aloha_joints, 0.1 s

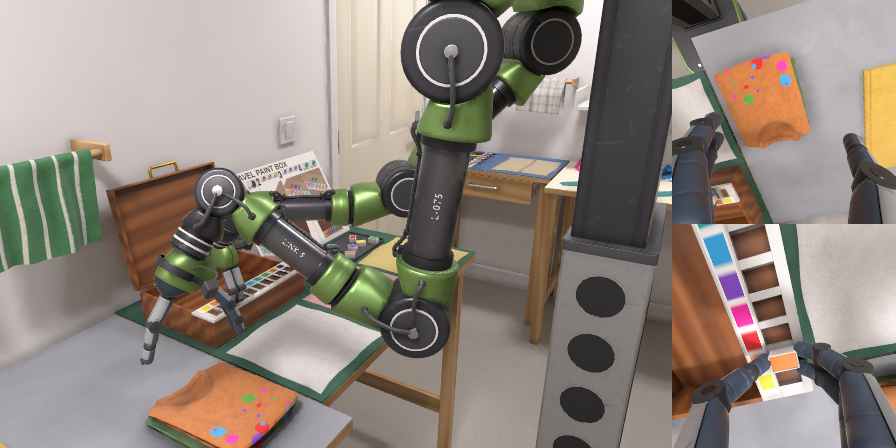R joints -38 37 55 -31 -66 -126, 617 141 87, -2 0 -100, -99 16 2, 24, tips 0 -21 145, 12 19 146, -12 20 146. L joints 20 -1 127 -29 -97 -142, 417 401 193, 0 0 -100, 34 94 0, 126, tips 0 75 145, 12 -74 147, -12 -74 147. Torso joints 678. Base. Camera -167 873 640, 52 -78 -34, -84 -54 -2
[0.349, -0.015, 2.222, -0.515, -1.692, -2.470, 1.00, 0.000, 0.075, 0.145, 0.012, -0.074, 0.147, -0.012, -0.074, 0.147, -0.670, 0.642, 0.951, -0.537, -1.150, -2.196, 0.19, 0.000, -0.021, 0.145, 0.012, 0.019, 0.146, -0.012, 0.020, 0.146, 0.678, 0.000, 0.000, 0.000]

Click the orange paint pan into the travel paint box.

[0.349, -0.015, 2.221, -0.514, -1.692, -2.470, 1.00, 0.000, 0.075, 0.145, 0.012, -0.074, 0.147, -0.012, -0.074, 0.147, -0.672, 0.642, 0.943, -0.538, -1.147, -2.191, 0.07, 0.000, -0.003, 0.139, 0.012, 0.001, 0.139, -0.012, 0.005, 0.140, 0.678, 0.000, 0.000, 0.000]
